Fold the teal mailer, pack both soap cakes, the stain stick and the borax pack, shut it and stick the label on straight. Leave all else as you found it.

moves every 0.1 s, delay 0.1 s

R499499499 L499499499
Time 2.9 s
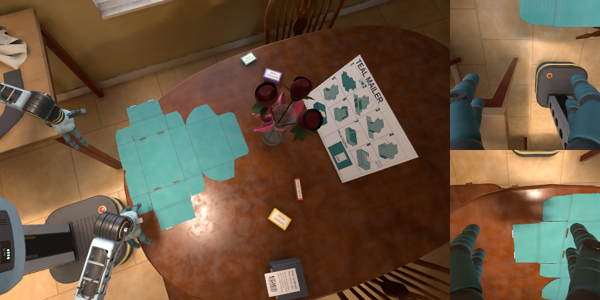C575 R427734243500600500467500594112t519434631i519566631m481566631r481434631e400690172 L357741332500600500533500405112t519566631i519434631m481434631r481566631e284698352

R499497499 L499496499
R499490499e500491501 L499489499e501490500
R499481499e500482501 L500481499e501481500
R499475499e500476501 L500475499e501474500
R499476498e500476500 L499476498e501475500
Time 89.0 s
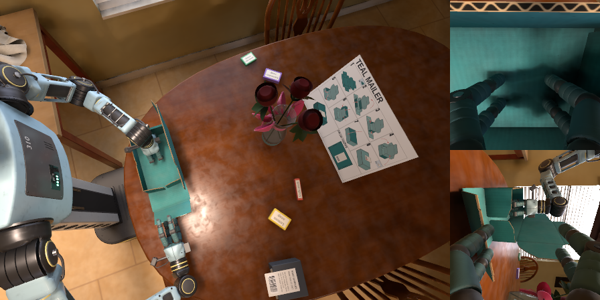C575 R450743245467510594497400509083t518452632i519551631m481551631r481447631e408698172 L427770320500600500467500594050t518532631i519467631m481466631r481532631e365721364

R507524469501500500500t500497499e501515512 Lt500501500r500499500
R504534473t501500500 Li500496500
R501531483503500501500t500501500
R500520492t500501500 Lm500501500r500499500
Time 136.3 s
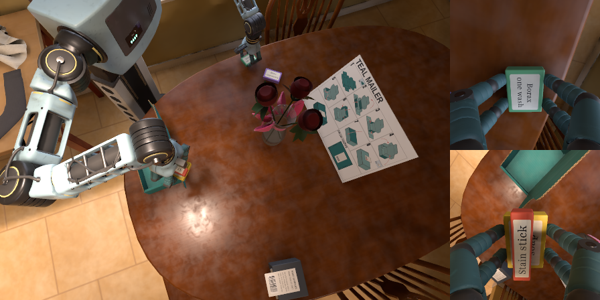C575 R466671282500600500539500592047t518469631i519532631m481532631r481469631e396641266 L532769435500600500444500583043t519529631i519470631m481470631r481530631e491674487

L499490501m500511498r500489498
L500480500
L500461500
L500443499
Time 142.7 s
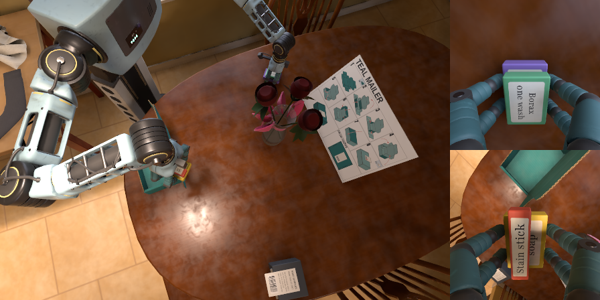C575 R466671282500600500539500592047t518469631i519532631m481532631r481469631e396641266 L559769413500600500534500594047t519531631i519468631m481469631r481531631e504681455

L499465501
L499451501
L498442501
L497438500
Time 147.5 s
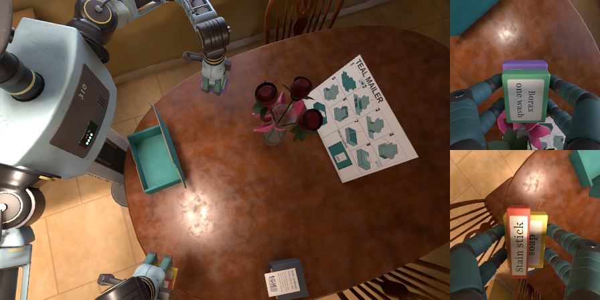C575 R463671215500600500521500598047t518469631i519532631m481532631r481469631e394641185 L492690357500600500521500598047t519531631i519468631m481468631r481531631e459654421

B508471570
B508470574
B508470574
B508471570
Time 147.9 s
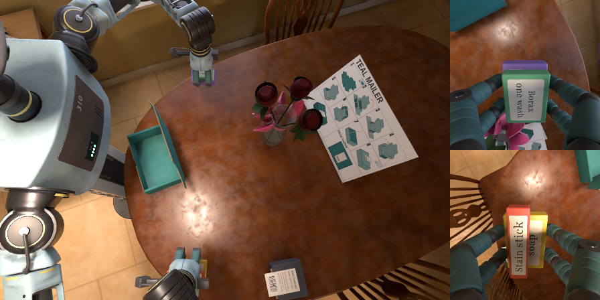C575 R482671218500600500500500600047t518469631i519532631m481532631r481469631e420641177 L483689363500600500500500600047t519531631i519468631m481468631r481531631e438654421

B507474563
B505478552
B503484538
B502491523
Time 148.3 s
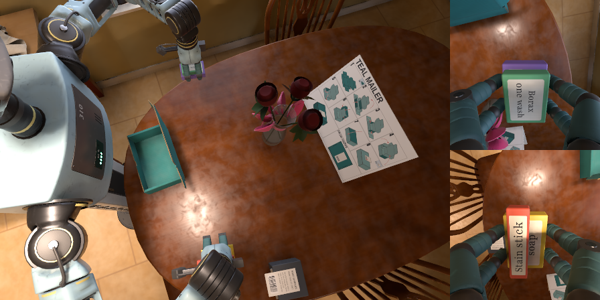C575 R498672225500600500483500599047t518469631i519532631m481532631r481469631e445641174 L474689368500600500483500599047t519531631i519468631m481468631r481531631e418653417

B499497510
B489498508
B473497515
B458494525
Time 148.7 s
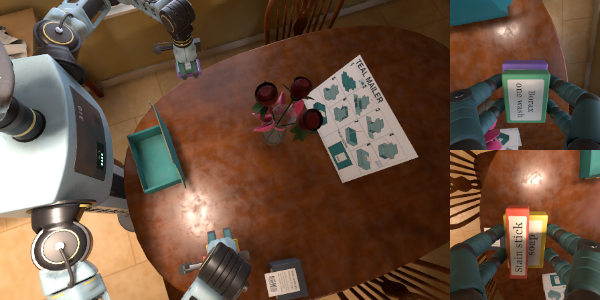C575 R500672228500600500479500598047t518469631i519532631m481532631r481469631e450641174 L470690370499600500479500598047t519531631i519468631m481468631r481531631e412653416

B447492532
B442491536
B441491536
B446492533
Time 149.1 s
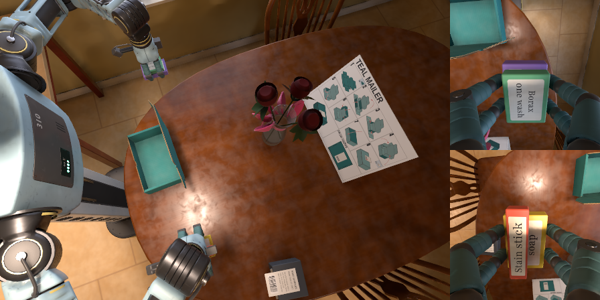C575 R481671230501600500470500596047t518469631i519532631m481532631r481469631e440641171 L438689368500600500470500596047t519531631i519468631m481468631r481531631e381653410

B456493528
B470495520
B485498510
hold
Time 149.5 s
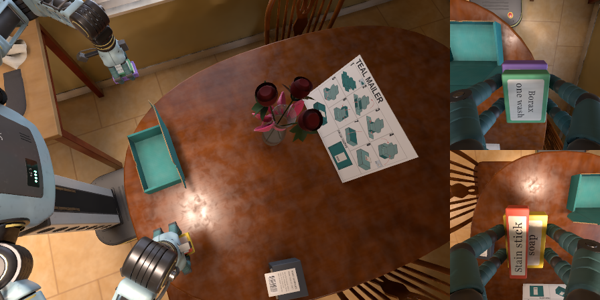C575 R470671230501600500464500593047t518469631i519532631m481532631r481469631e433641170 L417689365501600500464500593047t519531631i519468631m481468631r481531631e355654402

hold
hold
hold
hold
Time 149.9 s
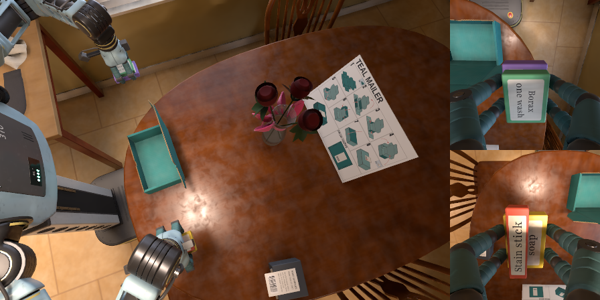C575 R472672231500600500463500593047t518469631i519532631m481532631r481469631e432641170 L419690367500600500463500593047t519531631i519468631m481468631r481531631e353654401

hold
hold
hold
R492512516 L498505499
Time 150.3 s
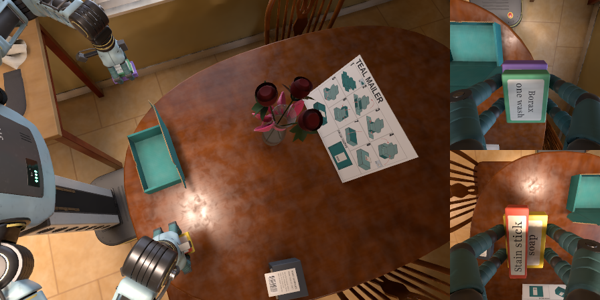C575 R471671231500600500463500593047t518469631i519532631m481532631r481469631e432641170 L418689366500600500463500593047t519531631i519468631m481468631r481531631e353653402

R482525531 L495509497
R473535543 L493513495
R471538546 L493514495
R471538548 L493515495
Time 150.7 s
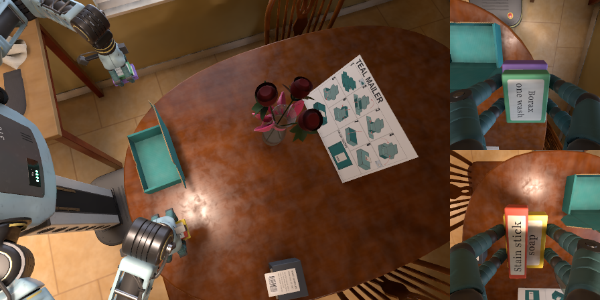C575 R466679240500600500464500593047t518469631i519532631m481532631r481469631e435644172 L417692365500600500463500593047t519531631i519468631m481468631r481531631e352654401

R471539548 L494515495
R471539548 L494515495
R471539547 L494515495
R471539547 L493515495
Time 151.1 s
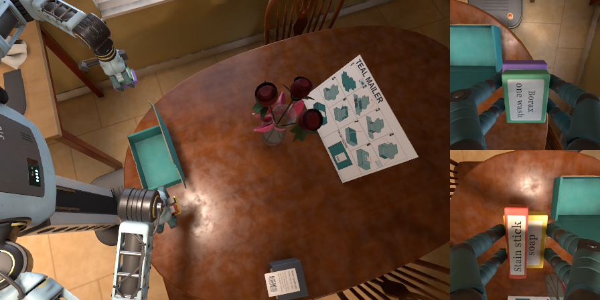C575 R457693256500600499464501593047t518469631i519532631m481532631r481469631e443652182 L415698363500600500463500593047t519531631i519468631m481468631r481531631e350655401

R472539547 L493515495
R472539547 L493515495
R473539547e510527545 L493515495
R473541546e506526545 L494515495
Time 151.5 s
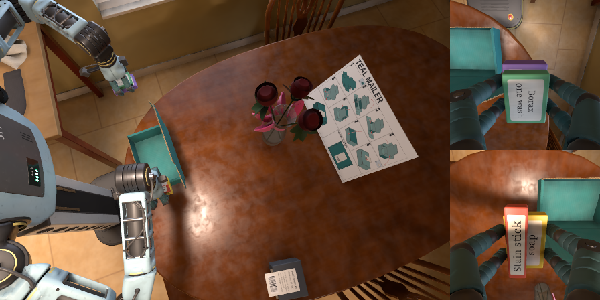C575 R448706272500600499463501593047t518469631i519532631m481532631r481469631e449663195 L413703362500600500463500593047t519531631i519468631m481468631r481531631e348656401

R475542545e502526544 L494515494
R477545543e498526542 L494515494
R479548541501500500500e494526540 L493514494
R482552537e491524536 L493514494
